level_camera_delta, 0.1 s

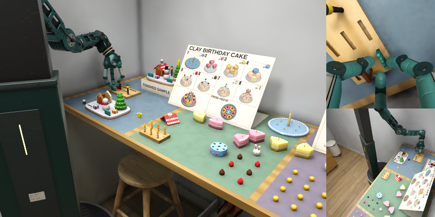R -262 446 1333, 0 100 -1, -97 0 22, 22, tips 0 -20 153, 17 10 153, -17 10 153. Base. Camera 498, 0 41 91, 100 0 0

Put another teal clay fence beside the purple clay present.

R500517500500500500501t500500500i500500500m500500500 B500500500
